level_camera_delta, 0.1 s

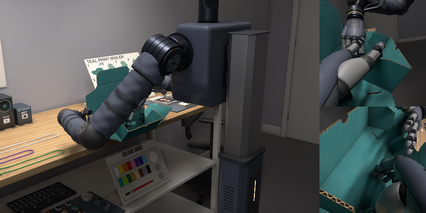R -121 541 1563, -11 99 8, -61 0 -79, 70, tips 15 4 125, 21 89 125, 4 89 125, -12 90 121, -27 91 108. L -191 522 1399, 64 77 9, -38 41 -83, 49, tips 68 -88 86, 34 -145 94, 5 -157 98, -23 -148 93, -48 -123 84. Base. Camera 1418, 0 28 96, 100 1 0

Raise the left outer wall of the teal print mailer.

R505518504502499497501t501496499i502496501m500500500r500500500l500500500 L504518504505500508500t500501501i500500500m500500500r500500500l498499497 B500500500
